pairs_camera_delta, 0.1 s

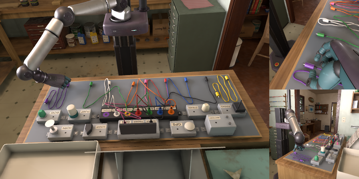R -423 -42 1192, 2 26 96, 100 0 -2, 12, tips 17 28 106, 18 66 108, 7 44 74, -10 40 66, -21 39 60. Base. Camera 1708, -6 -73 -68

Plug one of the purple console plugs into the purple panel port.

position x=-1 y=+10 z=+11 rotation rx=+0.1 ry=-0.4 rz=-0.2 grip=+1 thumb thumb_x=+0 thumb_y=+0 thumb_z=+0 index index_x=+0 index_y=+0 index_z=+0 middle middle_x=+0 middle_y=+1 middle_z=+0 ring ring_x=+0 ring_y=+0 ring_z=+0 little little_x=+1 little_y=+0 little_z=+0 | base forward=+0 left=+0 turn_left=+0.0
